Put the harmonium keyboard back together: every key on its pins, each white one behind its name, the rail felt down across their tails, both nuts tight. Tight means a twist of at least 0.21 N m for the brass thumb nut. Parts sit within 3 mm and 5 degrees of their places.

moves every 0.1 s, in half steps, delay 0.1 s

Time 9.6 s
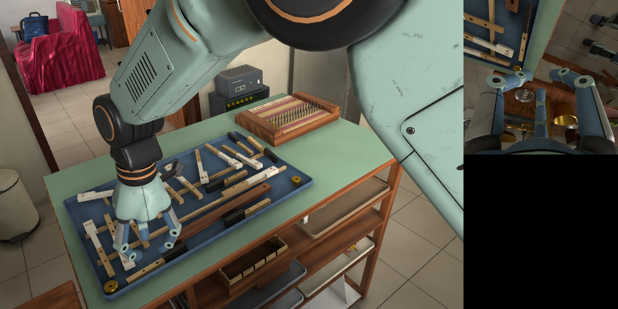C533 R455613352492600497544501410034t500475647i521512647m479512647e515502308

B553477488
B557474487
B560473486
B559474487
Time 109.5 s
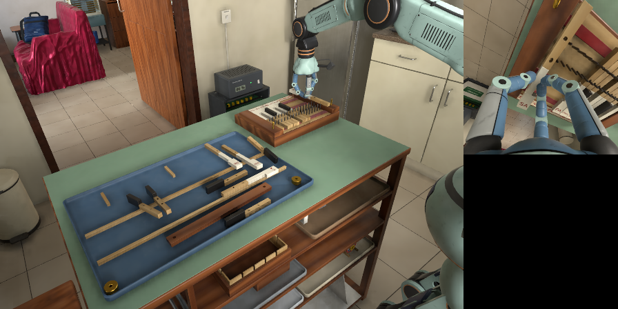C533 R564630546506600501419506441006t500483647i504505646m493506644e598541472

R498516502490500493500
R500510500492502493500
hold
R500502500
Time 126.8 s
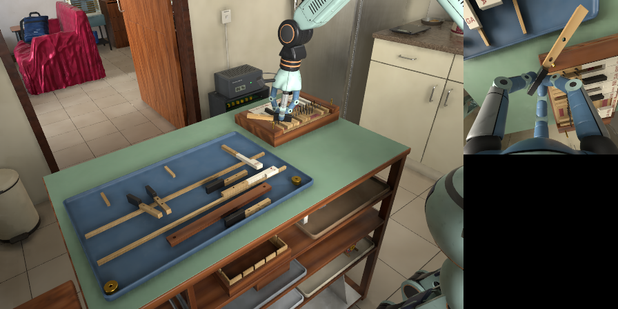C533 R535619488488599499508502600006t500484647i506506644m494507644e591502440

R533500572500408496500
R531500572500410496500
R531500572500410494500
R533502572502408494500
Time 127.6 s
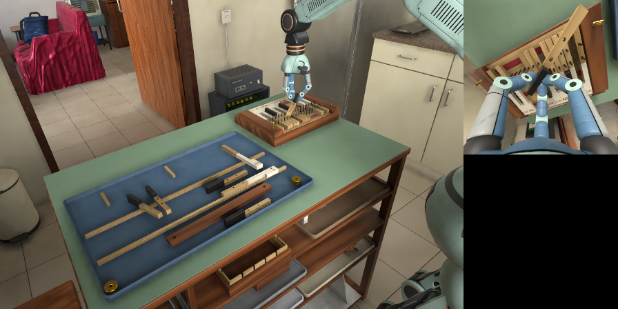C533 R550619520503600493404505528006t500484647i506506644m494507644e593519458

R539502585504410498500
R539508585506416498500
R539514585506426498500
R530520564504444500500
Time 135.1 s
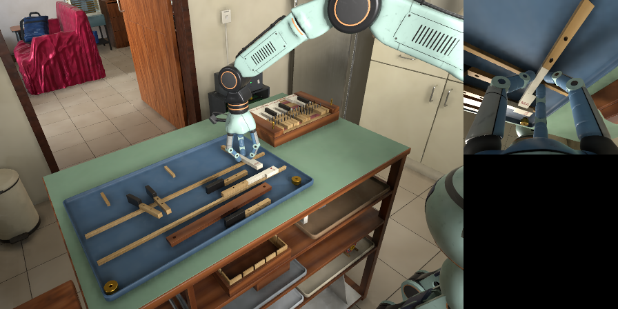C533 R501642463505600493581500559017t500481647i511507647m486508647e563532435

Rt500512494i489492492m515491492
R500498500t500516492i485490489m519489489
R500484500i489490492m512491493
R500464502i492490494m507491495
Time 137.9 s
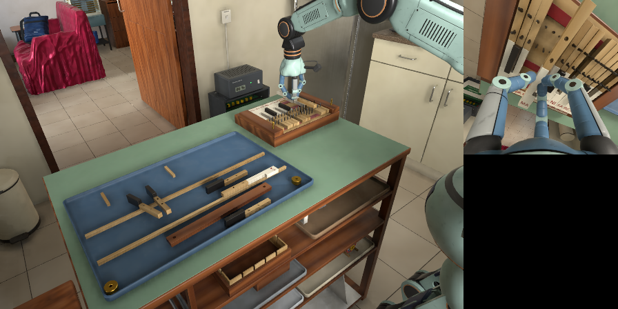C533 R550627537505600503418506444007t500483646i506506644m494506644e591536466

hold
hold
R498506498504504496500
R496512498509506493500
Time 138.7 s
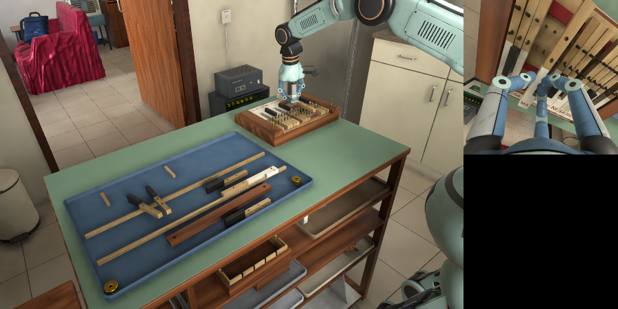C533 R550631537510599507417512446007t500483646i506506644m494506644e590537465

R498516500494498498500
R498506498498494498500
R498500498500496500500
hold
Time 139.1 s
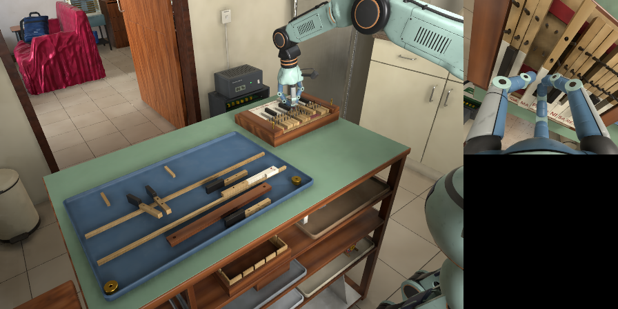C533 R550634537511599504418512443007t500483646i506506644m494506644e589542467

hold
hold
R500498500t500507497i494495496m506495496
Rt500499500i499500500m501500500
R500496500t500498500i502501500m498501500
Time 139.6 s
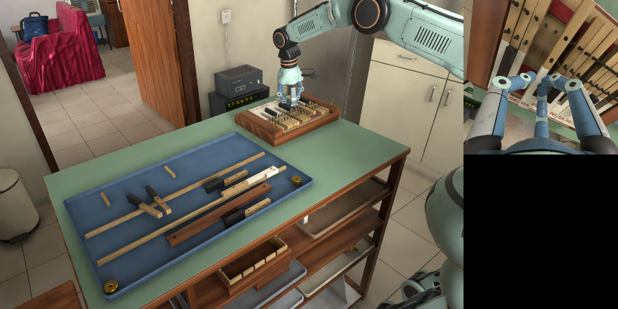C533 R550634537511599504418511444007t500483647i506506644m494506644e589542467

R500492500t500496500i504502500m496502500
R500480500t500492500i511505501m490505501
R498466494500502500500t500492500i512505502m488505502
R488454467500512500500t500497500i510504502m489504502
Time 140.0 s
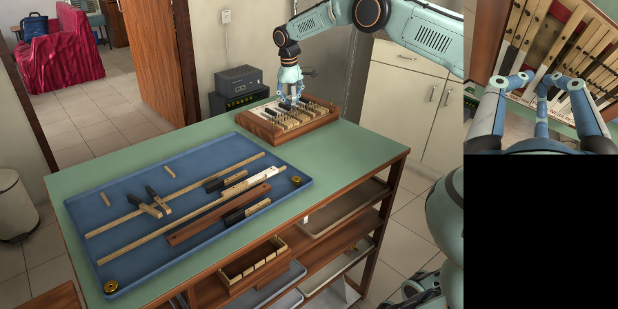C533 R550631537511599504418511444016t500478647i510508644m490508644e589541466

R474452438500522502500i506502501
R462464409498532502500m496501501
R455482391498540502500
R452494383498546504500i501500500
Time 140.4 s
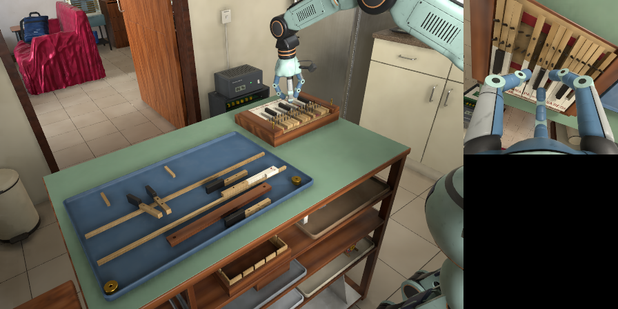C533 R545622525510599503410510457033t500474647i520512646m480512646e588528459

R452498381500550504500i501500500
R453500385500554504500
R452500383500558504500
R452500383500558504500
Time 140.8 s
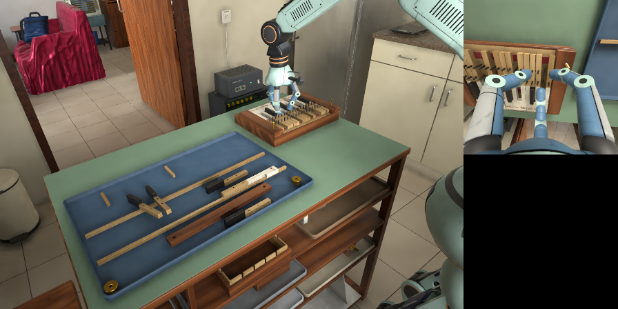C533 R534622499508600500401508492034t500475647i521512646m479512647e584516448

R452498383500558506500
R452500381500558506500
R454500383500558504500
R453500385502554504500
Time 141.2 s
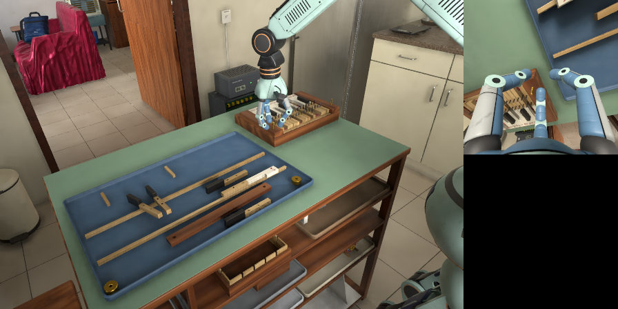C533 R523622473504600498406504535034t500475647i521512646m479512647e580509436

R452504383502552502500
R453514387502546502500
R457528395502540502500
R469544422500530502500
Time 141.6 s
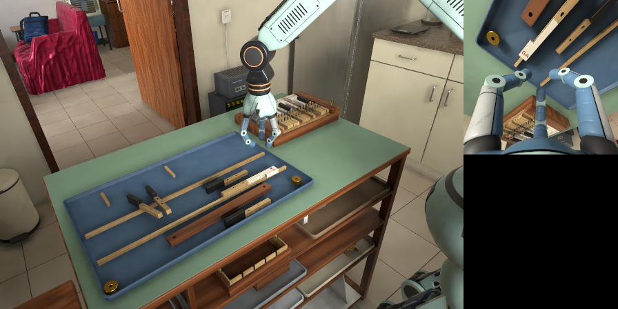C533 R513623448501600500427501568034t500475647i521512646m479512647e575506424

R481554453500522502500
R491550479500514502500
R498536494
R500516500
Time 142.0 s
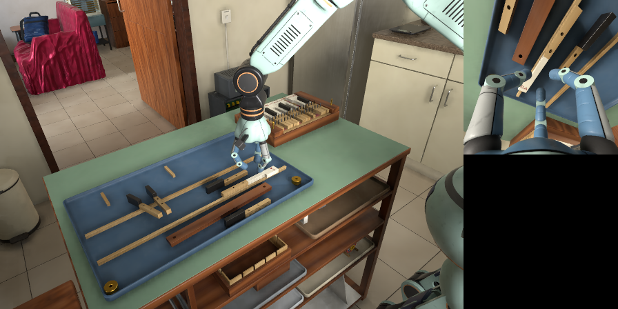C533 R508633436501600500440500580034t500475647i521512646m479512647e569511419

hold
R500500500
hold
R500502500
R502510500500502500500
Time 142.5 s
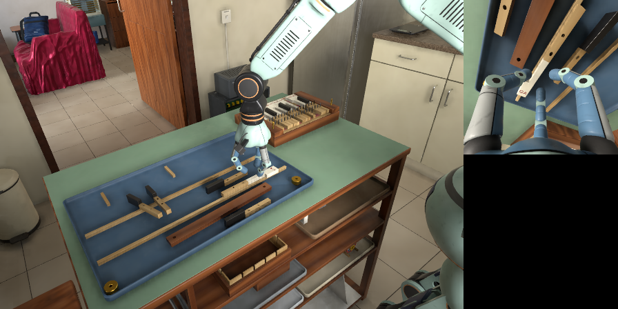C533 R508635436500600500440500580034t500475647i521512646m479512647e568512420

R504518500
R504524502498502502500
R502524502
R500520500500500500500
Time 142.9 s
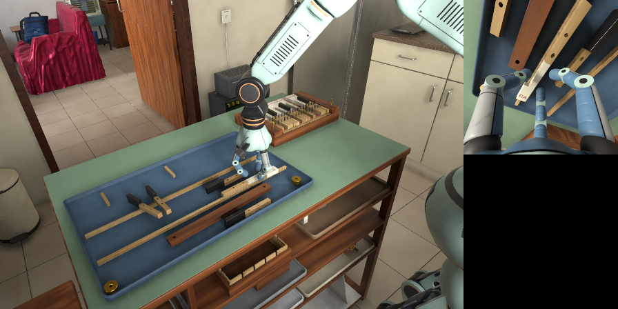C533 R509639437499600499441500581034t500475647i521512646m479512647e567514420

R500514500
R500508500
hold
hold
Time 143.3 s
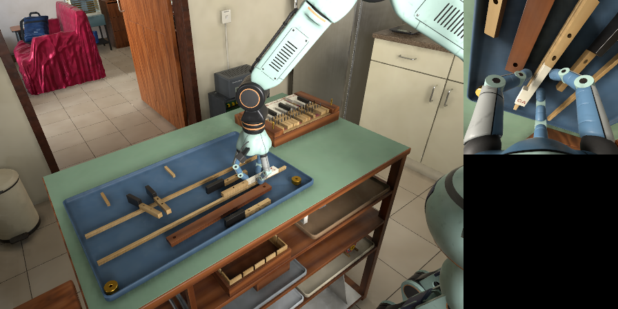C533 R509642437500600500441500581034t500475647i521512646m479512647e566516421

hold
Rt500506500i496498500m504497500
hold
Rt500506500i496498500m505497500
Rt500506500i496498500m505497500
Rt500506500i496498500m505498500
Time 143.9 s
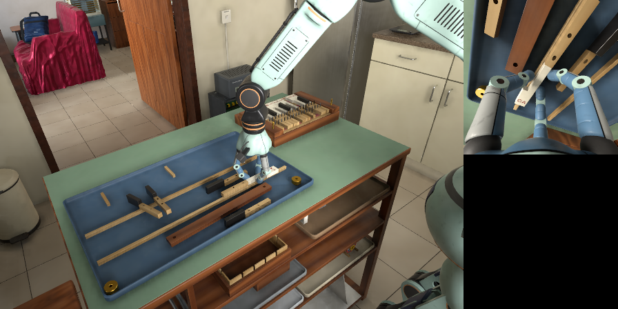C533 R509642437500600500441500581025t500480647i518511646m482510647e566516421

Rt500506500i496498500m505497500
Rt500500499i496497500m500500499
Ri496497500
Ri495496500
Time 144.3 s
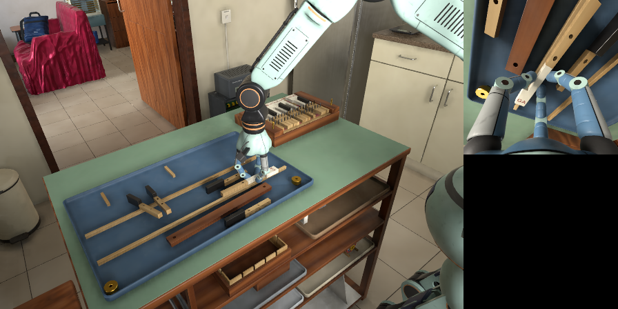C533 R509642437500600500441500581018t500484648i515510647m486509647e566516421

Ri495496499
Rt500507497i495496496m506496497
Rt500513495i490493493m513492494
Rt500517492i486491490m517489491
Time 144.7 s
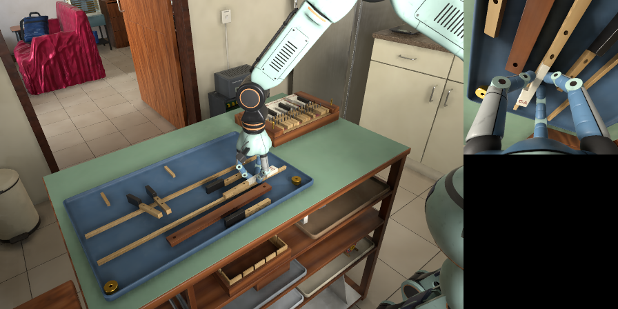C533 R509642437500600500441500581015t500482647i510507647m486509646e566516421

Ri489490492m511491493
R500490500t500516492i492489493m506491495
R500474500i493488494
R504452506500498500500t500515493m505490496
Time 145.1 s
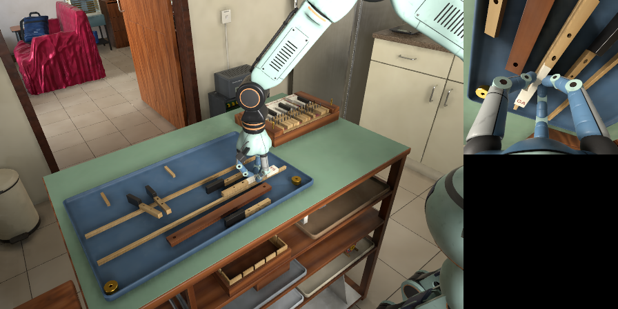C533 R509641437500600500441500581007t500484646i506507644m493507643e566515421

R509428519500494500500
R519420547500486500500i494487494m504490496
R535434580498474498500i489490492m510492493
R543456605498462498500
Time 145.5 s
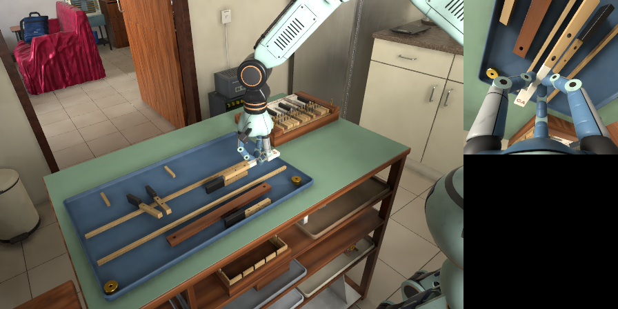C533 R511628441499600500437500577007t500483647i506506644m493507644e573507421

R546480617498456498500
R550494622500450496500
R548500619500444496500
R548500619500442498500
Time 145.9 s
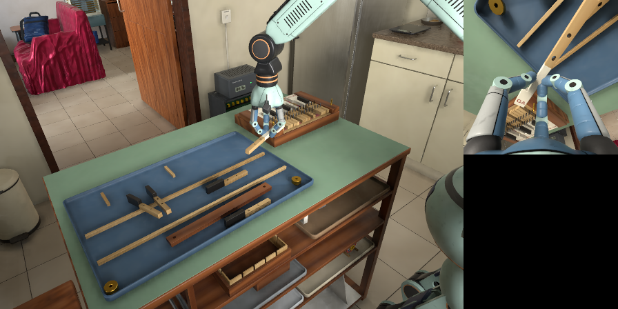C533 R521622466501600498415502553007t500484647i505507644m493507644e580506432

R550500622500440498500
R550500620502440496500
R550502620502438496500
R550502620502440496500
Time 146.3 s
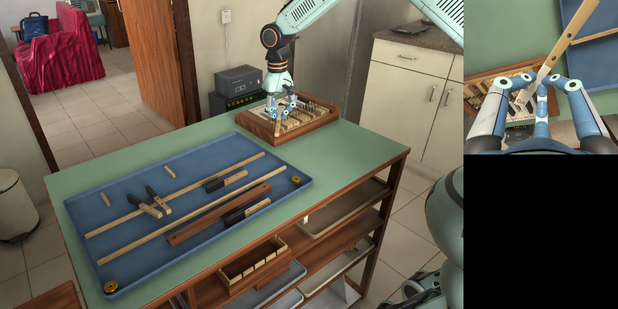C533 R532621492503600499401503512007t500484647i505507644m493507644e584511444

R550500622502442498500
R550500620502446498500
R548502617502450498500
R547508611502458498500
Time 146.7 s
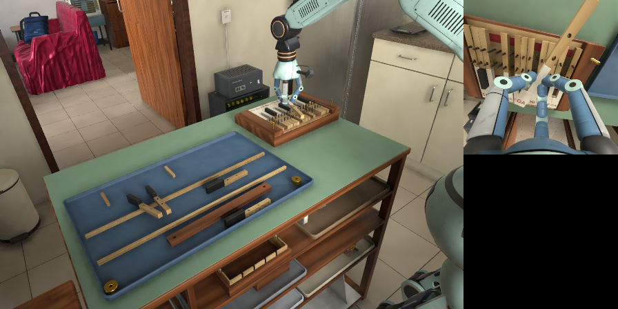C533 R543622518505600501405505470007t500484647i505507644m493507644e589521456

R540514597502468498500
R527522570502476498500
R512528535502486500500
R503524510502494500500
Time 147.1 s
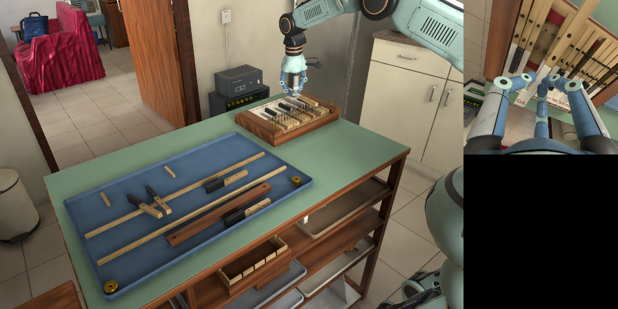C533 R552624538506600502416506446007t500484647i505507644m493507644e592535467

R500510502
R500502500502500500500
hold
hold
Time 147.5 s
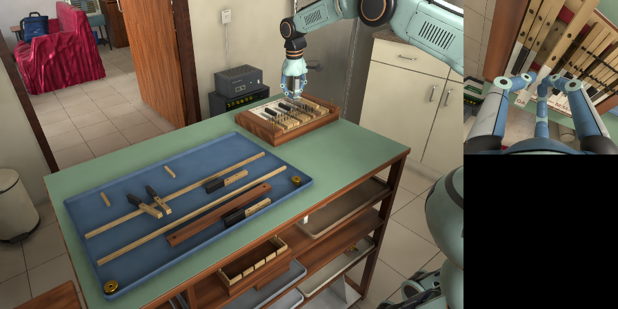C533 R553627540506600503418507444007t500484647i505507644m493507644e593538468

R498504500
R498510500500498498500
R500516500498498498500
R500518502496500496500
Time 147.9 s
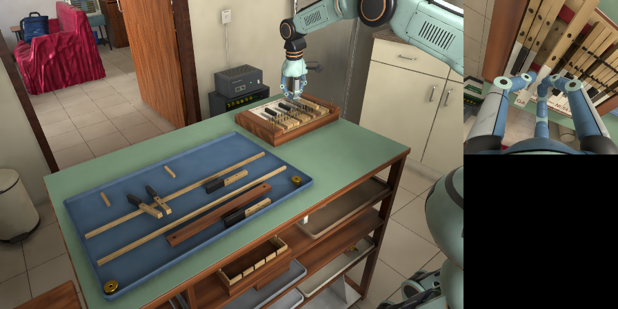C533 R552629540506600504418507443007t500484647i505507644m493507644e592538468

R498518504492500493500
R498518502488500493500
R500512500492500495500
hold
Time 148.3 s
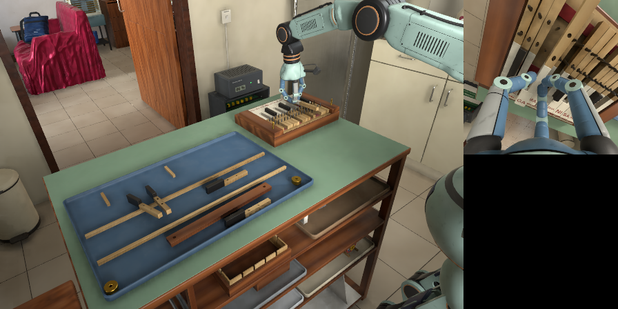C533 R552632540510599498418507443007t500484647i505507644m493507644e591549470

hold
hold
Rt500511495i492492494m507493495
R500498500t500504498i497497498m502498498
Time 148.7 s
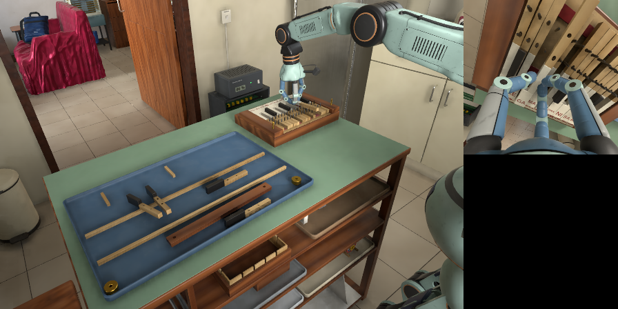C533 R552633540511599497418507443007t500484647i505507644m493507644e591551470

R500496500t500499500i501501500m499501500
R500492500t500497500i503502500m497502500
R500480500t500495500i505502500m496502500
R496466494500498500500t500492499i511504501m491503501
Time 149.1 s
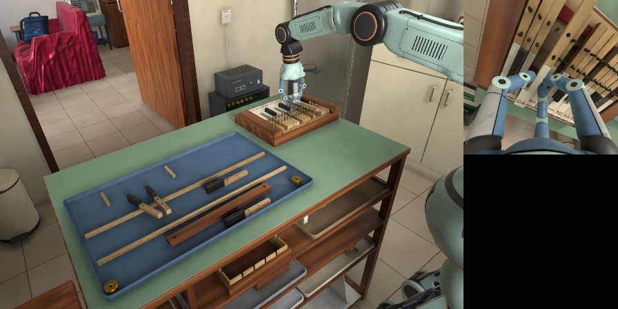C533 R552631540511599497418507443012t500481647i507509644m491509644e591550470

R486456465500492500500t500495499i512504502m490503502
R474456432500484500500t500498500
R462466403500478502500i505501501m495501502
R455482385500472502500m497501501
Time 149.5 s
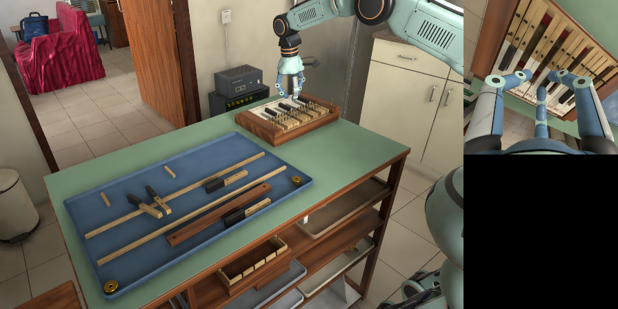C533 R548623530510599499423507436029t500475647i519512646m482511645e590536465

R454494381500468502500i502500501
R454498379498466502500
R454500377498462502500
R452500377498460502500
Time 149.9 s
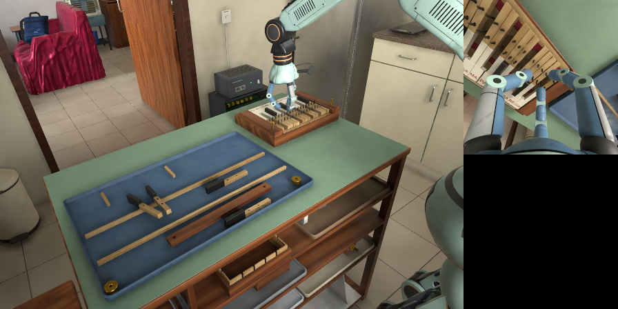C533 R538622504509600501441506420032t500476647i521512647m480512646e586518451

R452500379498458502500
R454500381498458504500
R454500379498456504500
R456498381498456504500
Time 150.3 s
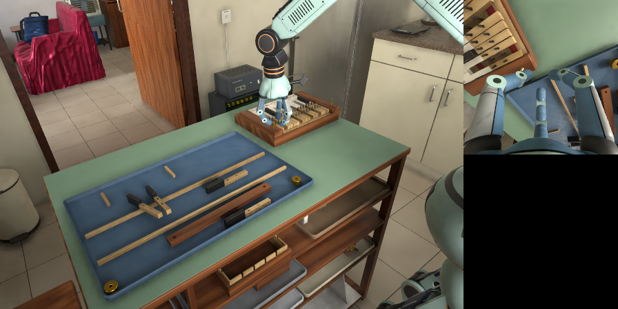C533 R528622478506600503469505405032t500476647i521512647m480512646e582508438

R454500381496456502500
R454500381496456502500
R452500379496454504500
R454500381498456504500
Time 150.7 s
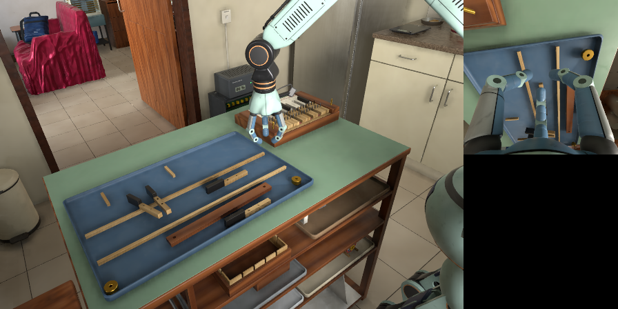C533 R517622452503600503502503400032t500476647i521512647m480512646e578504425

R454500379498458502500
R454500381496460502500
R454500381496462502500
R454502379496464502500
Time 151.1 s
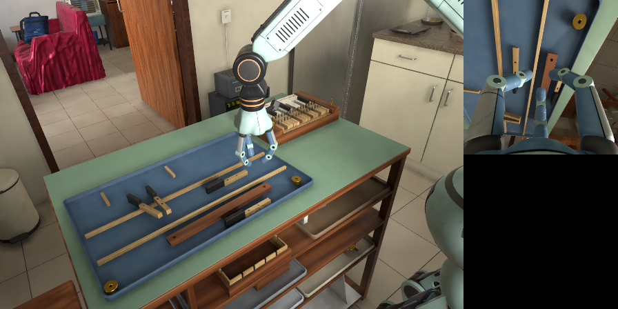C533 R507622426501600502533502406032t500476647i521512647m480512646e573504414

R454512381496468502500
R457526387496472502500
R466544414496478502500
R478556444498484502500
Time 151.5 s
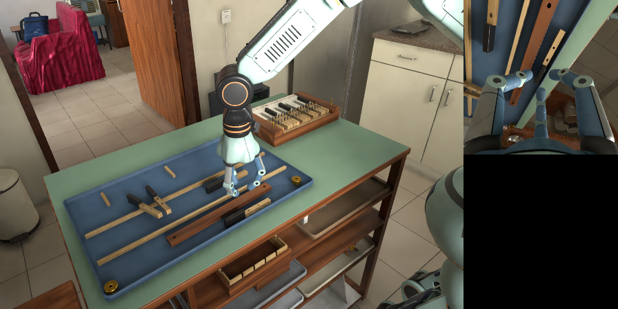C533 R497625401500600501554501416032t500476647i521512647m480512646e566508402

R490550475498490502500
R497538492498494500500
R500520500
hold
